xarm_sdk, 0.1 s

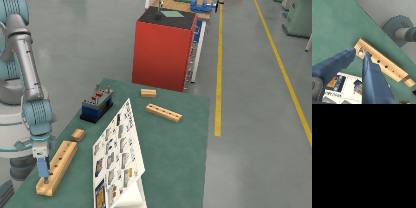R 411 -394 106, 0 1 -100, -44 90 1, 23. Base. Camera 906 -1093 924, -14 83 -53, 97 23 11
arm.set_servo_cartesian([411.1, -393.6, 105.9, 179.5, -0.1, -153.6])
arm.set_gripper_position(220)
base.move(0.0, 0.0, 0.0)

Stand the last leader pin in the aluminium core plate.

arm.set_servo_cartesian([411.0, -397.9, 104.6, 180.0, -0.2, -153.7])
base.move(0.1, 0.1, 0.0)
